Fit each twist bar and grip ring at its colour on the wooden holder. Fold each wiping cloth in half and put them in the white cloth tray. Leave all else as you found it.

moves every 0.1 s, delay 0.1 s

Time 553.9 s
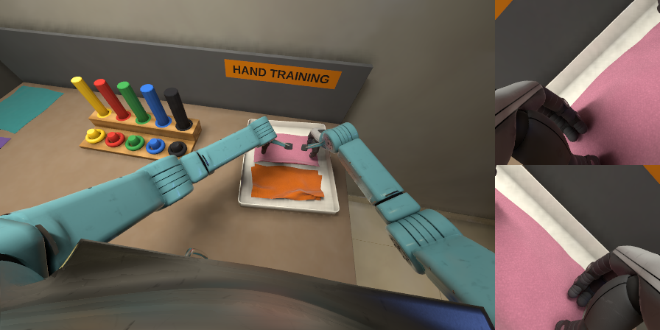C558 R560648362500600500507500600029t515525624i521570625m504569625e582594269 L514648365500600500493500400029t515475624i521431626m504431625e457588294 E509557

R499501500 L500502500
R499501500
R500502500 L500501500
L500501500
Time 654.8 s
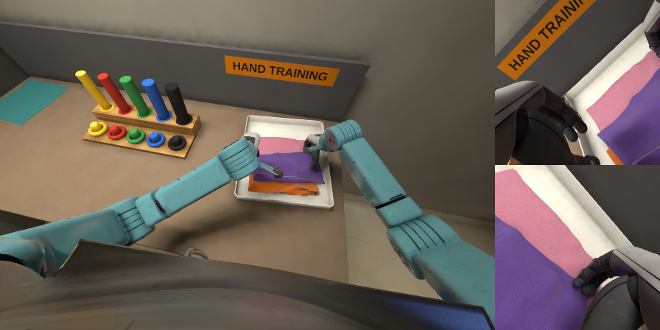C558 R556647351501599484497516599070t515504624i521589626m504589626e582596267 L502625336502599515490515402030t515476625i521431625m504431625e435603276 E509557

hold
R500501499
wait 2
R500501500
R500502500
R501502499m500500499
R502501498
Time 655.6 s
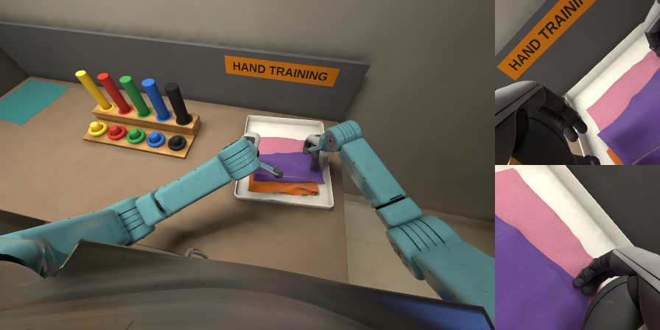C558 R556647351501599485497515599070t515504624i521589626m504589625e582596267 L502625336502599515490515402030t515476625i521431625m504431625e435603276 E509557

R504501497
R504501497i500500499
R504501497
R504501497m500500501
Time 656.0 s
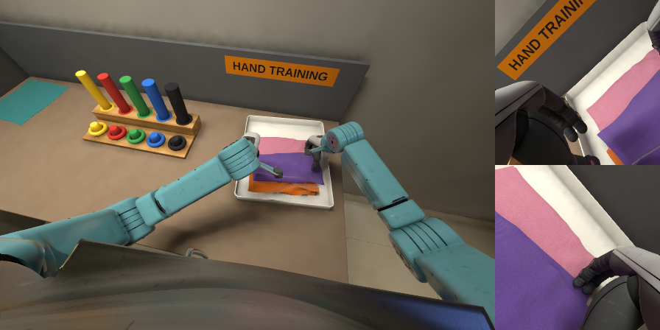C558 R557647350501599485496515599070t515504624i521589625m504590624e583596266 L502625336502599515490515402030t515476625i521431625m504431625e435603276 E509557

R504500497
R504500497
R504501497m500499501
R504501497
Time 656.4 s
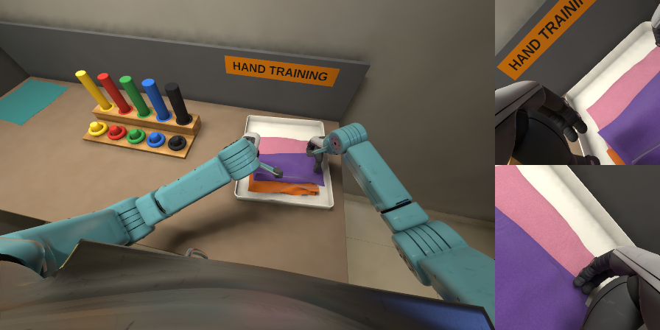C558 R559647349501599485496515599070t515504624i521589625m504590625e584596265 L502625336502599515490515402030t515476625i521431625m504431625e435603276 E509557

hold
Rm499499500
hold
Rm499499500
Rm499499500
R500497499 L498500499
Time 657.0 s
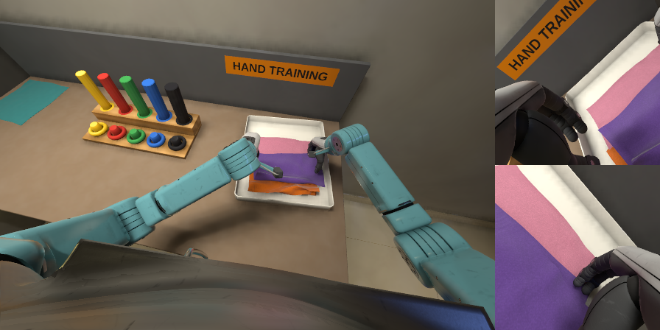C558 R560647349501599485496515599070t515504624i521589625m504590625e585597264 L502625336502599515490515402030t515476625i521431625m504431625e435603276 E509557

R500490499 L495500498499500501500
R501482497501500500500 L491500497
R503477492502501500500m501500500 L488499496499501500500
R506478484503502500500 L487499495499501500500
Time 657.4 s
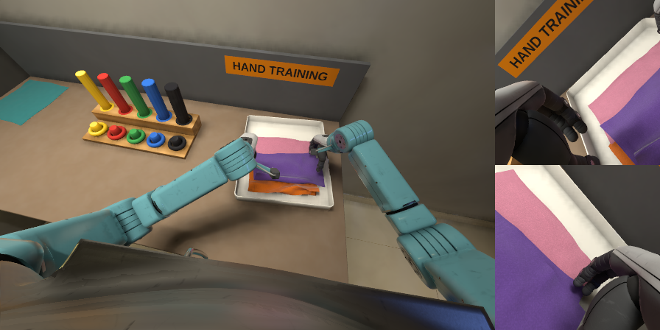C558 R560643348501599485496515599070t515504624i521589625m503589626e586596263 L500625335501599514490514401030t515476625i521431625m504431625e433603276 E509557

R508482478504503500500 L487499495
R509486475505504500500 L486499495499500500500
R509487473506504500500 L486499495498501500500
R509487473506504500500 L486499496
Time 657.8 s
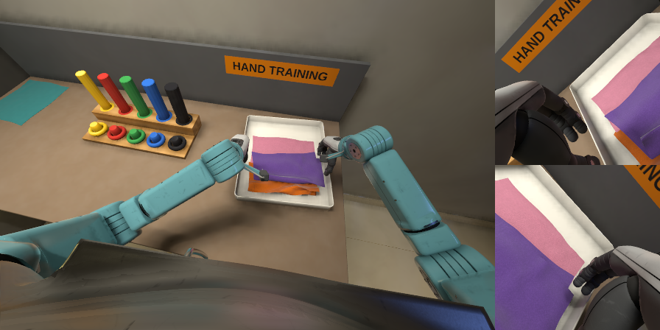C558 R564634338500600493502507600070t515504624i521589625m504589626e593598254 L493624333501599512489512401030t515476625i521431625m504431625e427603274 E509557

R510487473505504500500 L486499496499500501500
R510487473505504499500 L486500495498500501500
R509487474505503499500 L486500495
R508488475505503500500 L487499495499501500500
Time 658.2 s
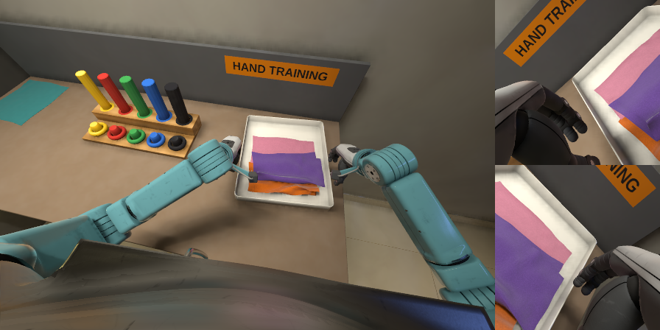C558 R567629328500600500507500600070t515504624i521589625m504589626e599599241 L488624331501599510488510401030t515476625i521431625m504431625e422603272 E509557

R508490478504503500500 L489499495499501500500
R507491482503503500500 L491499497
R505493486502502500500 L493499498
R503496491502501500500 L495500499499500500500
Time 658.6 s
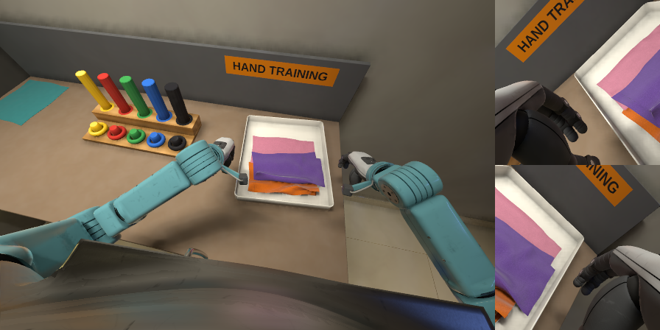C558 R571624319500600508511492599070t515504624i521589625m504589626e604598231 L483623329501600509487509401030t515476625i521431625m504431625e417602270 E509557

hold
R500500499
L500500500
hold
R498501504499500500500t500506500i500492501m500494500
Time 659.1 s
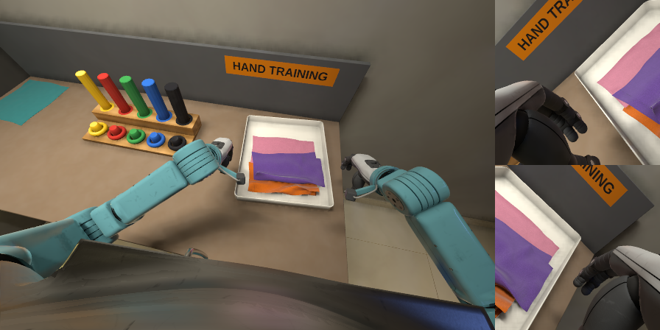C558 R572624317501600509512491599070t515504624i521589625m504589626e605598228 L482623328501600508487508401030t515476625i521431625m504431625e416602270 E509557

R496504511498499500500t500512500i500487501m500489500
R494507519498497500500t500512500i500488500m500488500
R491510526498496500500t500503500i500499500m500499500
R489511530497495500500t501513499i500492499m500496499
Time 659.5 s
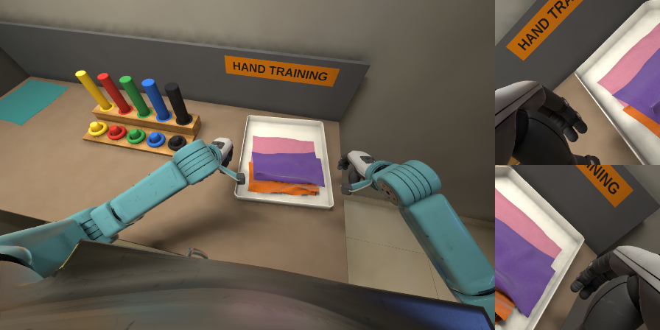C558 R570625321500600507510493599050t515513624i521578626m504579626e603599233 L482623328501600508487508401030t515476625i521431625m504431625e416602270 E509557

R488511531497495500500t500502500i500498500m500497500
R489511531498495500500t500499500i500499500m500499500
R489511531498495500500t500509498i500493499m500495499
R489511531497495500500t500500501i500501500m500499500
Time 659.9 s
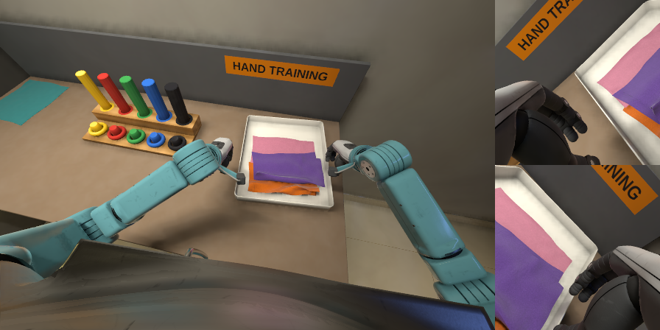C558 R565630334500600502503498600042t515518624i521575625m504576625e597599245 L482623328501600508488508401030t515476625i521431625m504431625e416602270 E509557

R489511530497495500500t500500501i500501500
R491514528498496500500t500495501
R494519526
R497522521500499500500
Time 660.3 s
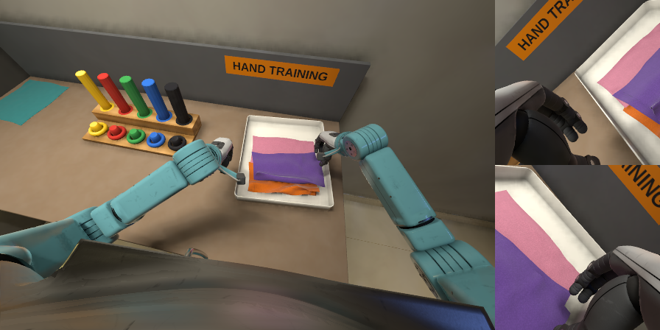C558 R561634345500600498496502600040t515520625i521574625m504575625e590598257 L482623328501600508488508401030t515476625i521431625m504431625e416602270 E509557

R499524513
R501522505
R501518501
R500512500
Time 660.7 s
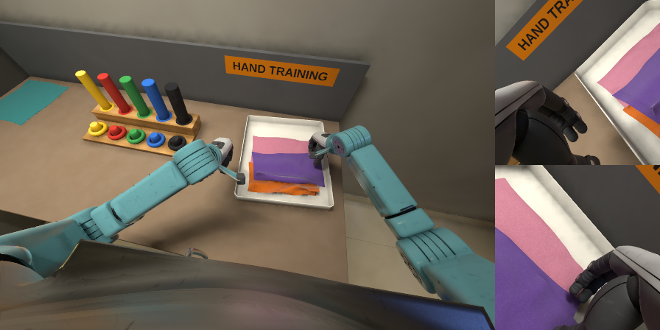C558 R559645353501600497495503600042t515518625i521575625m504575625e586598262 L482623328501600508487508401030t515476625i521431625m504431625e416602270 E509557

hold
R500501500
hold
hold
hold
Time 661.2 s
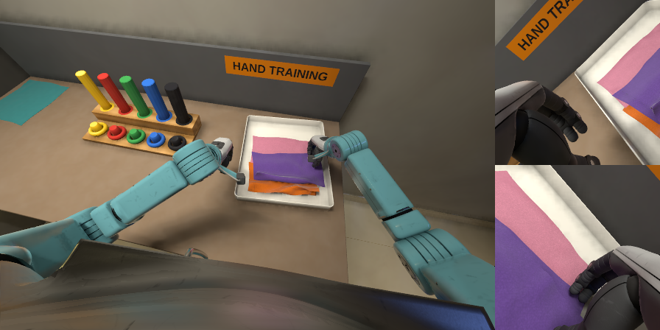C558 R559648353501600498495502600042t515518625i521575625m504575625e585598261 L482623328501600508487508401030t515476625i521431625m504431625e416602270 E509557

R500501500
R500502500
R500502500
R500502500
R500503500
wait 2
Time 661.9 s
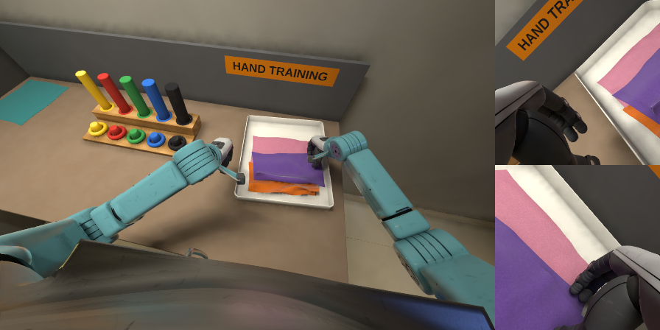C558 R560649353501600498495502600042t515518624i521575625m504575625e585598261 L482623328501600508487508401030t515476625i521431625m504431625e416602270 E509557

R500502499t500501499
Rm499501500
hold
Rt500501500
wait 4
Rt500501501
hold
Rt501501501m501500501
R500503500
hold
Rm500501500
R500503500t500507499i500495500m500494499
R500502502
R500502503m500495500
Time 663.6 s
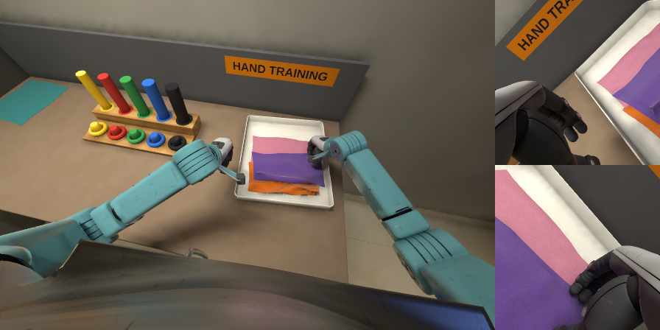C558 R560649353501600498495502600041t515518625i521574625m504574625e585598261 L482623329501600508487508401030t515476625i521431625m504431625e416602270 E509557

R500502504t500505500i500495500m500495500
R500501503t500505500i500495500
R500501503
R500501503t500504499
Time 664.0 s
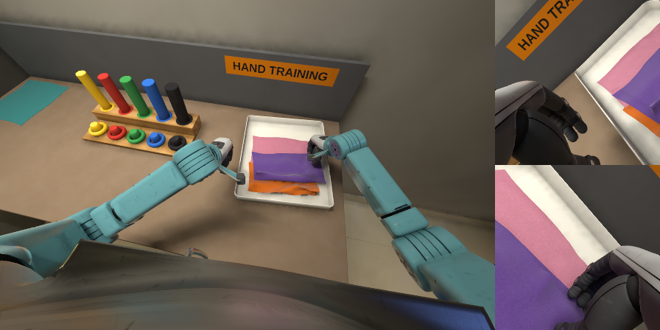C558 R560649354501600497495503600030t515523625i521568625m504567625e584598263 L482623329501600508487508401030t515476625i521431625m504431625e416602270 E509557

Rt501508498i500496499m500498499
Rt501510498i500495499m500497500
Rm500497499
Ri500497499
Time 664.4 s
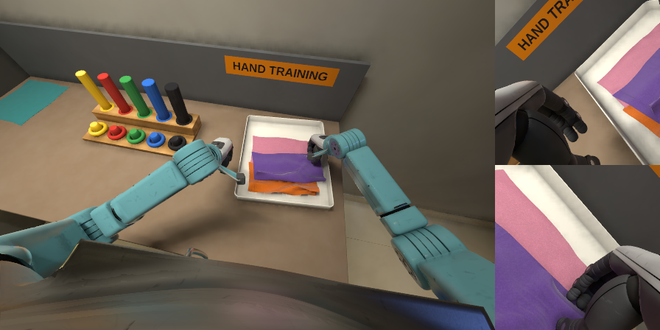C558 R559649355501600497495503600020t516529623i521564625m504565625e584597263 L482623328501600508487508401030t515476625i521431625m504431625e416602270 E509557

Ri500498500m500498500
Rt499500500i500500501
Rt499498501i500501501
hold
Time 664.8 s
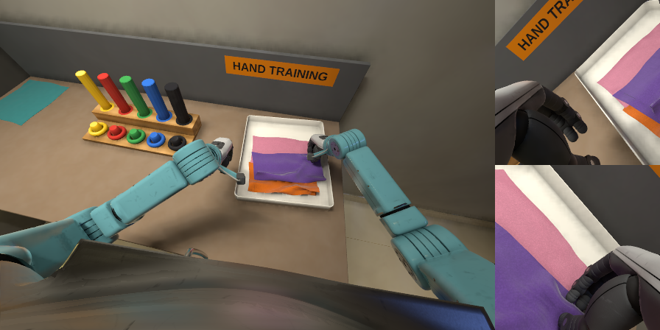C558 R559649355501600498495502600014t516533623i521561625m504563625e584598263 L482623328501600508487508401030t515476625i521431625m504431625e416602270 E509557

R500501500
hold
R500497500
R500490501t500498500
R501483498
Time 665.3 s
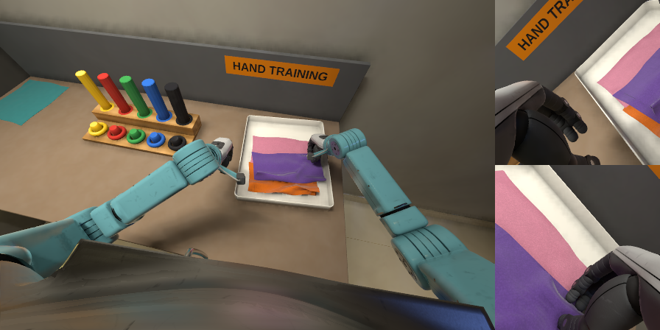C558 R559648355501600498495503600016t515531624i521562625m504562625e584597263 L482623328501600508487508401030t515476625i521431625m504431625e416602270 E509557

R503478492501501500500t500497501i500504501m500504501
R505479485501502500500t500497501
R506485484501503500500i500504500
R503494490t500499500
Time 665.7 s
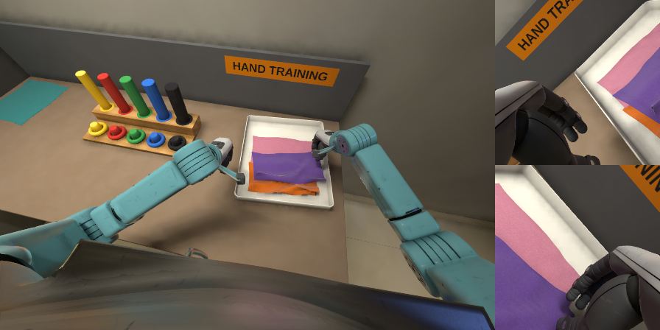C558 R561639351501600499497501600022t515528625i521565626m504565625e588598260 L482623328501600508487508401030t515476625i521431625m504431625e416602270 E509557

hold
hold
R502497494501501500500
R504494487
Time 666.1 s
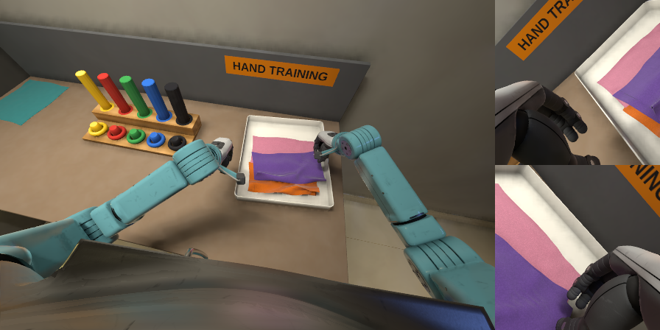C558 R562638349501600499498501600024t515528625i521567625m504566626e589598258 L482623328501600508487508401030t515476625i521431625m504431625e416602270 E509557

R506491480502502500500
R507489476502503500500
R507488473502504500500
R507488473501504500500
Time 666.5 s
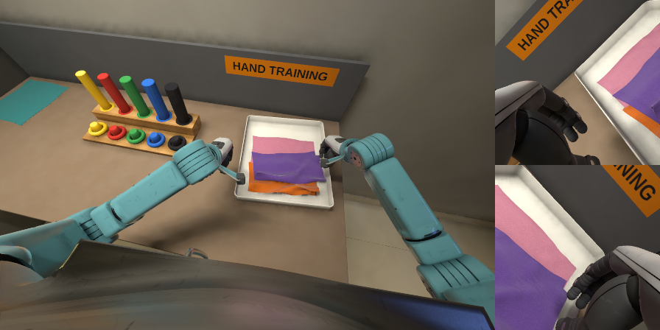C558 R564634340500600503502497600024t515527625i521567625m504566626e593600251 L482623328501600508487508401030t515476625i521431625m504431625e416602270 E509557

R508488473501503500500
R508488474502503500500
R507489474502504500500
R507489474502504500500
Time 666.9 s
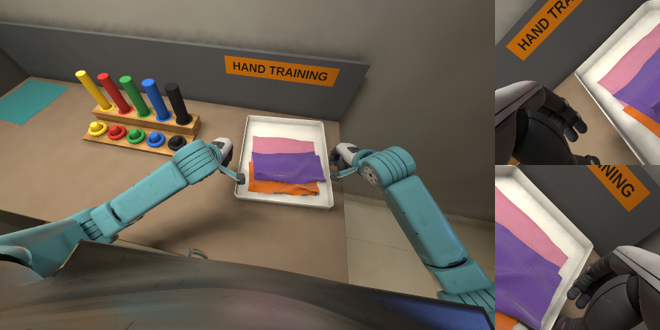C558 R568629329500600506507494600024t515527625i521567625m504566626e598600240 L482623328501600508487508401030t515476625i521431625m504431625e416602270 E509557

R507489476
R506490479501502500500
R505493484501502500500
R503495489501502500500
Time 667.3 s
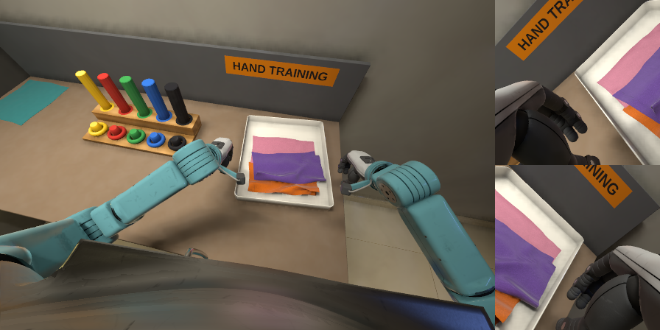C558 R571624319501600508511491599024t515527625i521567625m504566626e602599231 L482623328501600508487508401030t515476625i521431625m504431625e416602270 E509557

R502497494
hold
hold
hold
B500501500
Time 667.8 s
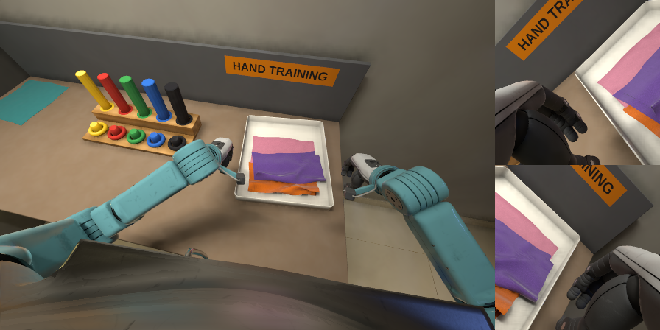C558 R572623317501600509513491599024t515527625i521567625m504566626e603599228 L482623328501600508487508401030t515476625i521431625m504431625e416602270 E509557

B500505500
B501511500
B502516499
B502522499
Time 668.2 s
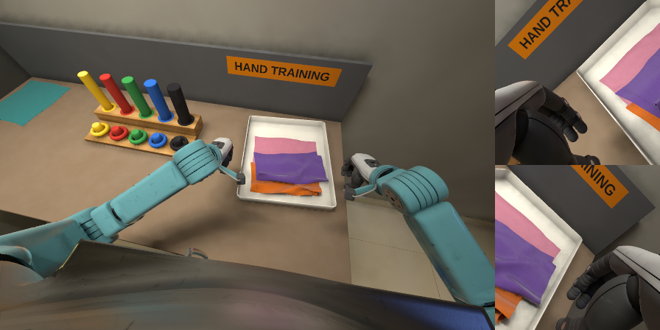C558 R571623317501600509513491599024t515527625i521567625m504566626e604599228 L482623329501600508488508401030t515476625i521431625m504431625e417602270 E509557

B502527499
R499500500 B502532499
B503537499
B504541499
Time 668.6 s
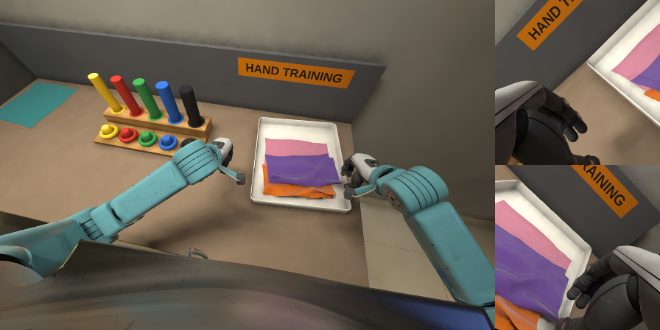C558 R571623317501600509513491599024t515527625i521567625m504566626e605599228 L482623328501600508487508401030t515476625i521431625m504431625e418602269 E509557

B504545498
B504550498
B504554498
B505557498
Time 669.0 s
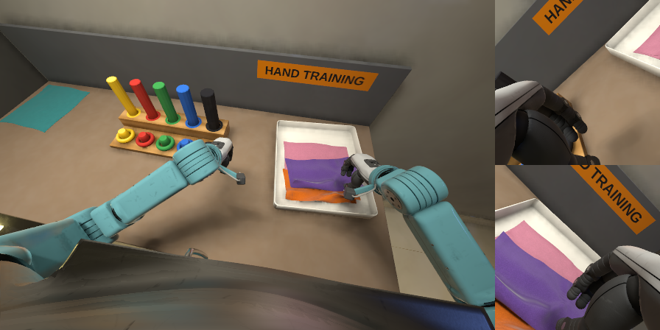C558 R571624317501600509513491599024t515527625i521567625m504566626e606599228 L482623328501600508487508401030t515476625i521431625m504431625e419602269 E509557

B505560498
B505563498
B505566498
B506568497
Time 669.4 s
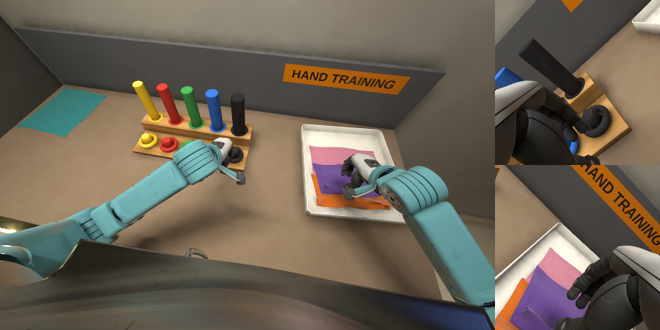C558 R571623317501600509513491599024t515527625i521567625m504566626e607599227 L482623328501600508487508401030t515476625i521431625m504431625e420602269 E509557

B506570497
B506571497
B506572498
B506572498
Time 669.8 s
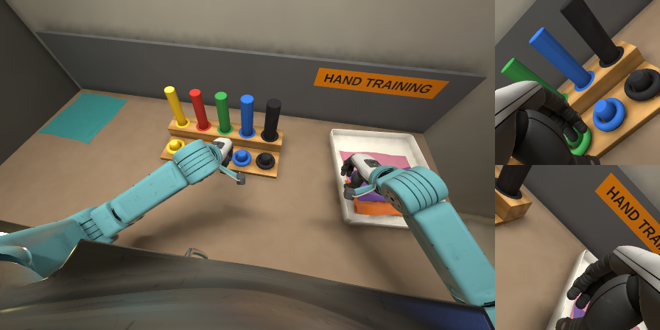C558 R571623317501600509513491599024t515527625i521567625m504566626e603599228 L482623328501600508487508401030t515476625i521431625m504431625e416602270 E509557

B506572497
B506571497
B506571498
B506570498
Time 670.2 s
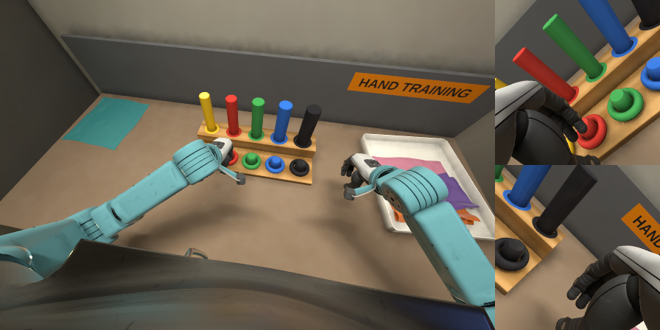C558 R571623317501600509513491599024t515527625i521567625m504566626e607599227 L482623328501600508487508401030t515476625i521431625m504431625e420602269 E509557

B506568497
B505566497
B505564498
B505561498
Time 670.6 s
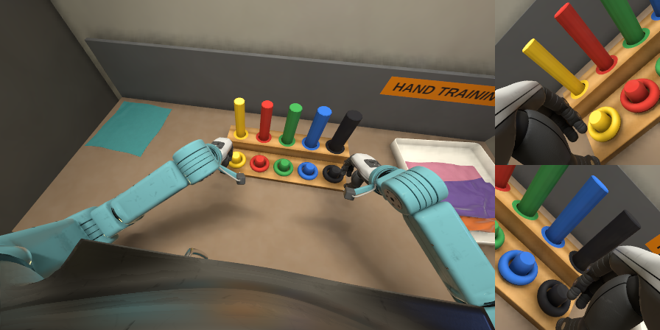C558 R571623317501600509513491599024t515527625i521567625m504566626e607599227 L482623328501600508487508401030t515476625i521431625m504431625e420602269 E509557

B505557498
B505554498
B504550498
B503546498
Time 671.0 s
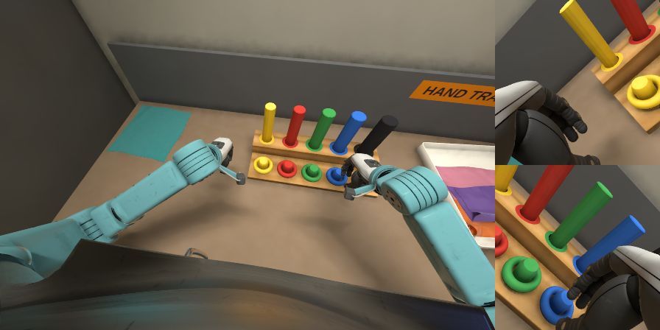C558 R571623317501600509513491599024t515527625i521567625m504566626e606599228 L482623328501600508487508401030t515476625i521431625m504431625e419602269 E509557

B503542499
B503538499
B503533499
B503527499
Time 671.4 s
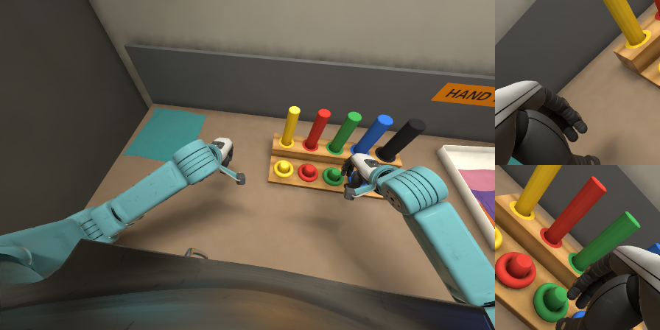C558 R571623317501600509513491599024t515527625i521567625m504566626e605599228 L482623328501600508487508401030t515476625i521431625m504431625e418602269 E509557

B502522499
B501517499
B501511500
B501506500
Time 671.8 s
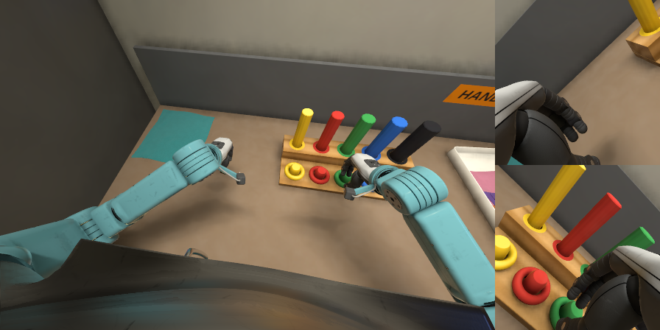C558 R572623317501600509513491599024t515527625i521567625m504566626e604599228 L482623328501600508487508401030t515476625i521431625m504431625e417602269 E509557

hold
hold
hold
hold
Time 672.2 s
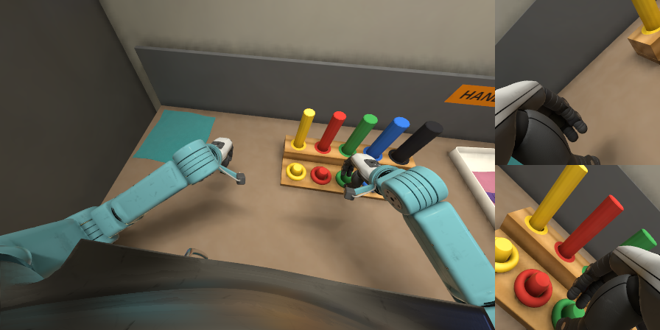C558 R571623317501600509513491599024t515527625i521567625m504566626e603599228 L482623328501600508487508401030t515476625i521431625m504431625e416602270 E509557

hold
L494502507499500500500t500505500i500495500m500495500
L487505515498501500500t500508500i500492500m500492500
L481508523496501501500
L477509527496501501500
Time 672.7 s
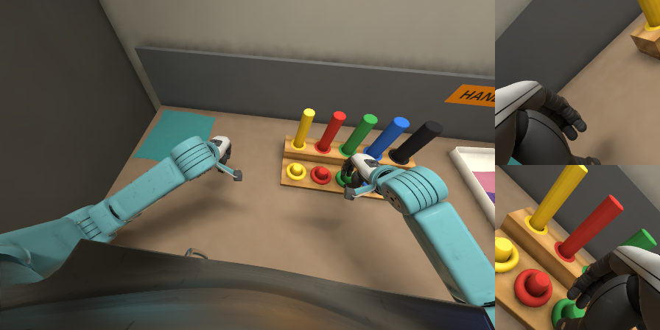C558 R571623317501600509513491599024t515527625i521567625m504566626e603599228 L479624331501600507487507401037t515479625i521427625m504427625e414601270 E509557

L475509530496501501500
L474510530496502500500
L474510530496502500500
L475510529495501501500
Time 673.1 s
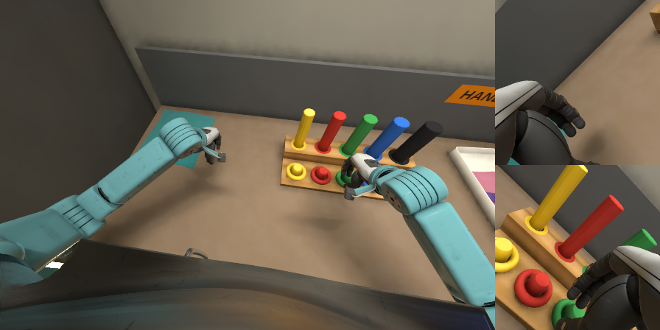C558 R571623317501600509513491599024t515527625i521567625m504566626e603599228 L469629343500600500485500401045t515484625i521423625m504423625e409597274 E509557

L475509530496501501500
L475510530496501501500
L475510529496501501500
L475511529496502501500
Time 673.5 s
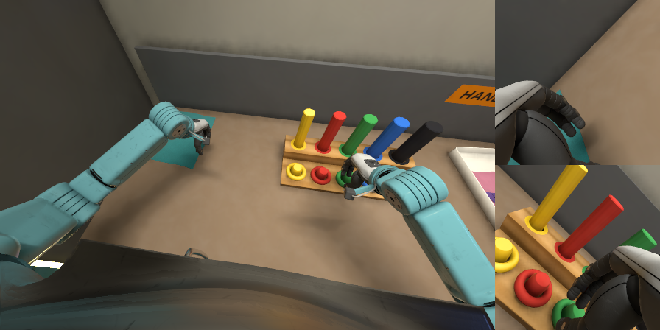C558 R571623317501600509513491599024t515527625i521567625m504566626e603599228 L458633355499600493483493402045t515484625i521423625m504423625e408592279 E509557

L476514528496502500500
L478517526497501500500
L484522519
L490524512500500501500
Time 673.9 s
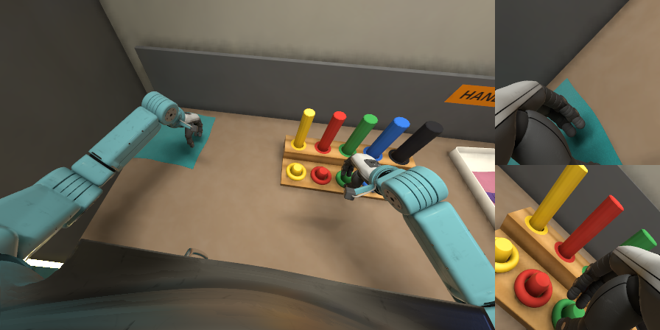C558 R571623317501600509513491599024t515527625i521567625m504566626e603599228 L447639367498599487481486403045t515484625i521423625m504423625e409588286 E509557

L494522507
L497516505
L499509502
L499503500
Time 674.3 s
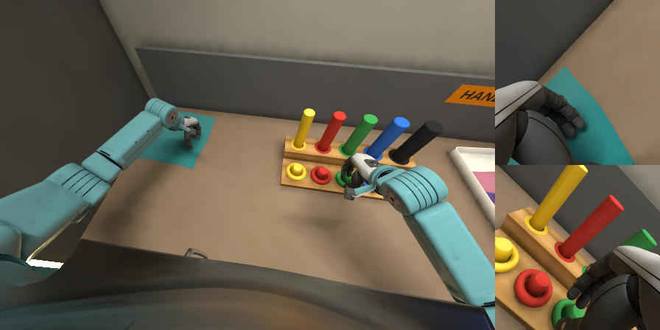C558 R571623317501600509513491599024t515527625i521567625m504566626e603599228 L444648371497599486481486403046t515484625i521423625m504423625e413589287 E509557

hold
hold
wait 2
L500501500
L500502500
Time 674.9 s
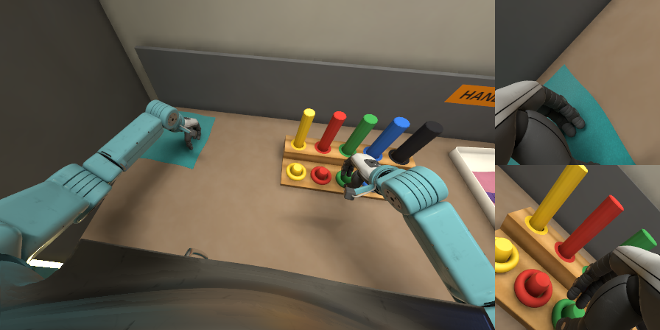C558 R571623317501600509513491599024t515527625i521567625m504566626e603599228 L444649371497599487481486403046t515484625i521423625m504423625e413589287 E509557

L500503500
hold
L500502499
L500503499
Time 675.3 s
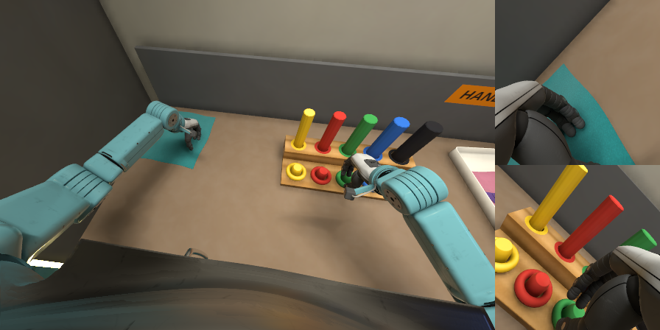C558 R571623317501600509513491599024t515527625i521567625m504566626e603599228 L444649371497599487481486403045t515484625i521423625m504423625e413589287 E509557

hold
L500502499
hold
L502502499i500499500m500499500
L505502498i500499501
L510502497
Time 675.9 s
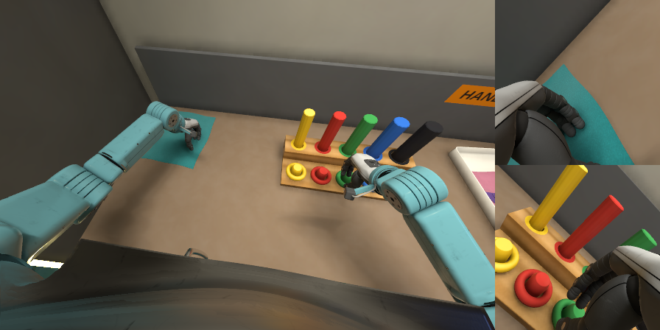C558 R571623317501600509513491599024t515527625i521567625m504566626e603599228 L444649371497599487481487403046t515484625i521423625m504423625e413589287 E509557

L514502496
L517503495i501498500
L518503495
L518502495i502498500
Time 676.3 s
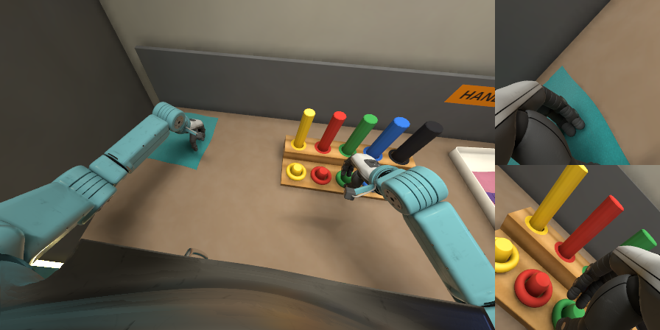C558 R571623317501600509513491599024t515527625i521567625m504566626e603599228 L449649370497599488481487403046t515484625i520423626m504422625e415590287 E509557

L517502495
L517502495
L517502495
L517503495
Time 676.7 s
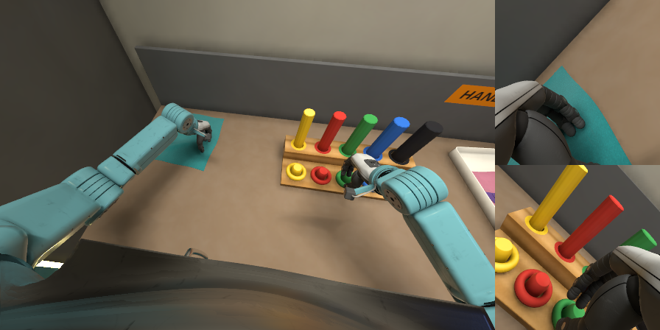C558 R571623317501600509513491599024t515527625i521567625m504566626e603599228 L456649368497599487481487403046t515484625i521423625m504422625e418592287 E509557

L517503495
L517502495
L518502495
L517502495
